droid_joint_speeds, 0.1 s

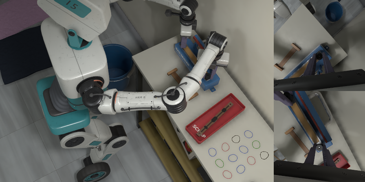R joints 105 31 -96 67 -79 96 -23, 571 -225 82, 0 0 -100, 85 -53 0, 25. L joints 100 -2 -85 51 95 -99 27, 545 -20 81, 0 0 -100, 46 89 0, 24. Torso joints 261. Base. Camera -55 -969 1620, 17 45 -88, 93 -37 -1

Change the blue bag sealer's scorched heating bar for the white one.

[0.03, -0.04, -0.05, -0.07, 0.05, -0.02, 0.59, 1.00, 0.01, 0.00, -0.03, -0.01, 0.03, 0.02, -0.39, 1.00, 0.002, 0.000, 0.000, 0.00]
